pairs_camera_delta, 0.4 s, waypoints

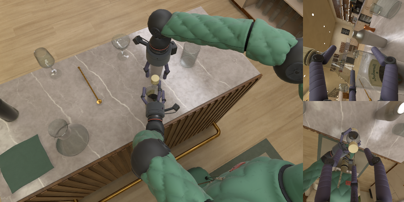R 20 -113 804, -3 42 91, 11 -90 42, 63. L 19 -64 959, 2 -90 43, 68 33 66, 93. Camera 1047, 4 -42 -91

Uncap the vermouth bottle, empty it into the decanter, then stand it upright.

R: position x=+0 y=+3 z=+7 rotation rx=-0.4 ry=-0.1 rz=+0.2 | L: position x=+0 y=-1 z=-2 rotation rx=+0.2 ry=+0.6 rz=-0.2 grip=-10
